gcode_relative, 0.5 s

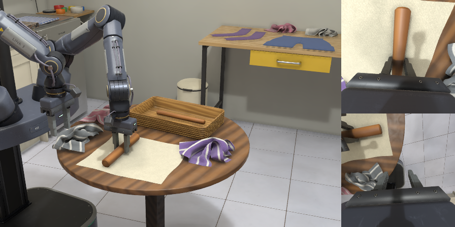R 379 -171 142, 0 0 -100, 0 -100 0, 55. L 505 -4 20, 0 0 -100, -100 -6 0, 31. Camera 1275 -1134 731, -42 82 -39, 89 45 0

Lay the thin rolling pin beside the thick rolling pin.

T2 G91 G1 X-0.1 Y0.5 Z3.4 A0.0 B0.0 C0.0 S45.9
